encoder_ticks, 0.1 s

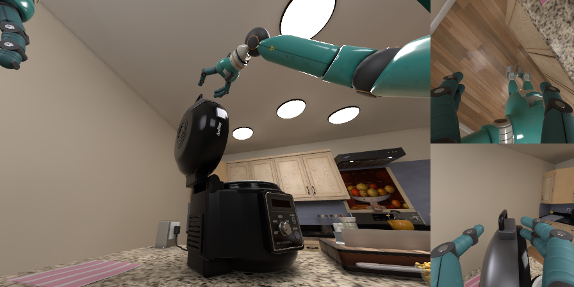R joints -12 139 92 86 -108 53 -42, 542 -186 1534, 97 23 8, 23 -97 0, 62, tips 0 -40 145, 12 39 146, -12 39 146. L joints 163 80 -94 94 -47 115 -35, 382 242 1243, 0 0 -100, 0 -100 0, 126, tips 0 75 145, 12 -74 147, -12 -74 147. Torso joints 410. Camera 160 -29 1052, 79 -38 48, -43 -90 0
1913,3635,3097,3027,824,2652,1574,62,0,-40,145,12,39,146,-12,39,146,3905,2954,977,3122,1509,3359,1646,126,0,75,145,12,-74,147,-12,-74,147,410

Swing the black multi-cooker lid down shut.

1911,3638,3095,3022,824,2648,1573,53,0,-32,145,12,31,146,-12,31,146,3904,2954,977,3122,1509,3359,1646,126,0,75,145,12,-74,147,-12,-74,147,410
